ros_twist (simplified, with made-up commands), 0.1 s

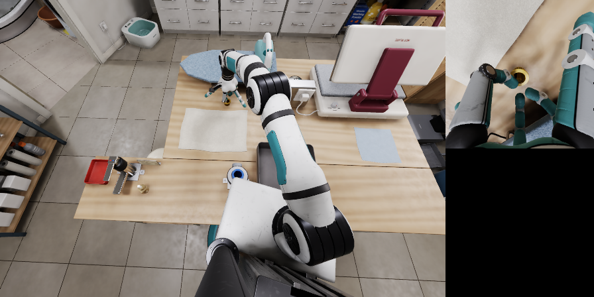R 667 378 58, 0 0 -100, 100 -3 0, 19, tips 0 -18 132, 111 -36 131, 10 14 132, -10 15 132, -111 -36 130. Base. Head 17 65. Camera 1 206 868, 40 12 -91, 29 -96 0

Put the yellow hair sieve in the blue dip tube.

twist: {linear: {x: 0.000, y: -0.005, z: -0.077}, angular: {x: 0.00, y: 0.00, z: 0.00}}
gripper: {position: 0.020}
thumb: {thumb_x: 0.000, thumb_y: 0.000, thumb_z: 0.000}
index: {index_x: 0.000, index_y: 0.000, index_z: 0.000}
middle: {middle_x: 0.000, middle_y: 0.000, middle_z: 0.000}
ring: {ring_x: 0.000, ring_y: 0.000, ring_z: 0.000}
little: {little_x: 0.000, little_y: 0.000, little_z: 0.000}
cmd_vel: {linear: {x: 0.000, y: 0.000}, angular: {z: 0.00}}
head: {pan: 0.00, tilt: 0.00}
